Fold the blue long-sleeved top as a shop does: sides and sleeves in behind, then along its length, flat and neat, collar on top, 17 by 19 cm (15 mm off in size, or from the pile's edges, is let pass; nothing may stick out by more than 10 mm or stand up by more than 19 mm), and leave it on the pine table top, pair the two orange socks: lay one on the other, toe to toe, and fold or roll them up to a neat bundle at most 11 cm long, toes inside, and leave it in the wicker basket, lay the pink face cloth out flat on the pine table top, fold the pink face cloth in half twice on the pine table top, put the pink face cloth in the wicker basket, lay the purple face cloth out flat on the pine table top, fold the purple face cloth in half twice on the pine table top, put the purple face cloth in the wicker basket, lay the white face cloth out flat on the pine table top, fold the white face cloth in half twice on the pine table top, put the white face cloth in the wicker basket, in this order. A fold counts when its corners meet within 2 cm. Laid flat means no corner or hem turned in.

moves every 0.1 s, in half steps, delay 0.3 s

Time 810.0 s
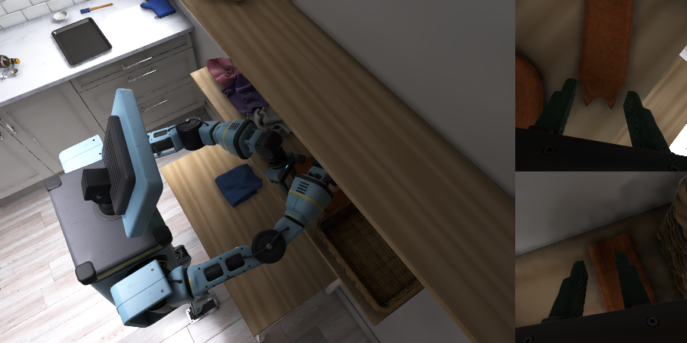C559 R575762394556582512537488408031e497735330 L522763391540588476448500415051e433739435

R503516500 L503516498
R501520502 L503520498
R501518502 L502518499
R503520500 L502518499
R504518502 L503518498
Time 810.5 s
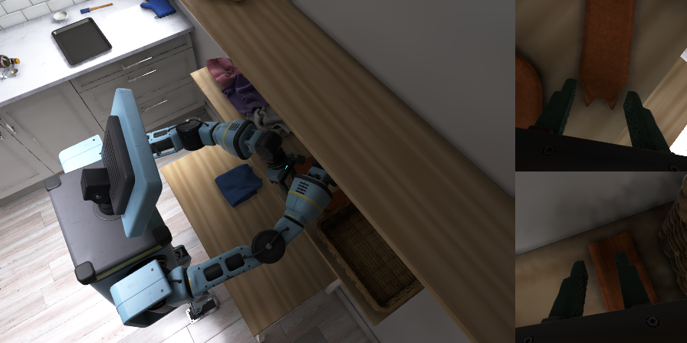C559 R575763395556582512537488408031e497736330 L522764391540588475448500415051e433740435

R503510500
L500504500
hold
R500504500
R500504500498502501494 L500504500501500502493
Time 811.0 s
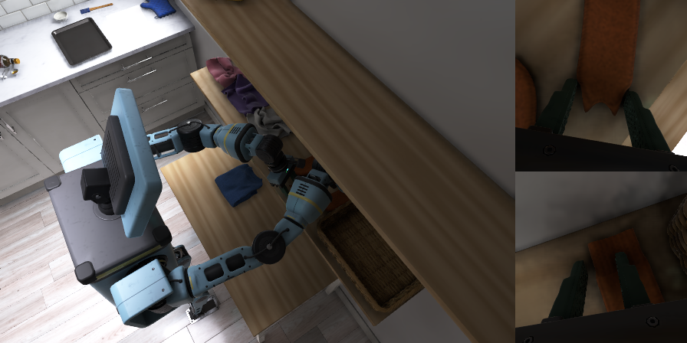C559 R576768395556582512537488408031e498739330 L522769391540588475448500415051e433742435

hold
hold
L504504505502500499497
hold
hold
R502502499500500500495 L504504505501498502493
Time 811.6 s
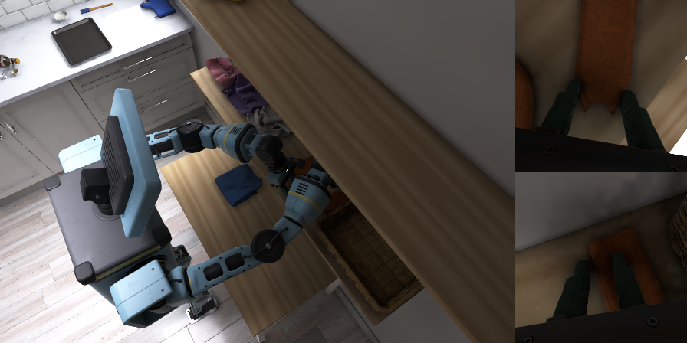C559 R576768395556582511536488408025e497739331 L522769390540588475448499415044e433742435

hold
hold
R502502499498500501497
hold
hold
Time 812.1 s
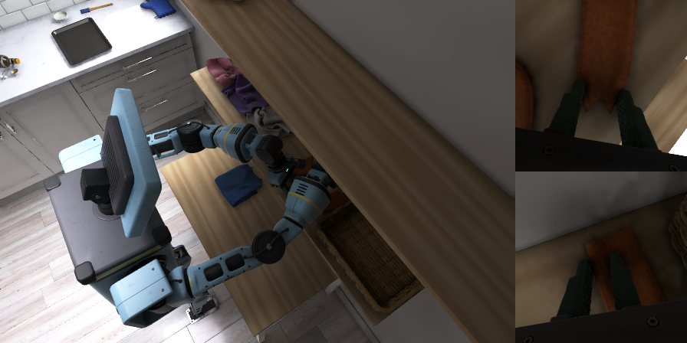C559 R576768395556582512536489408021e497739330 L522769390540588475448499415035e433742435

R502502499500500500497 L502502503502500499490
hold
R503502500
hold
hold
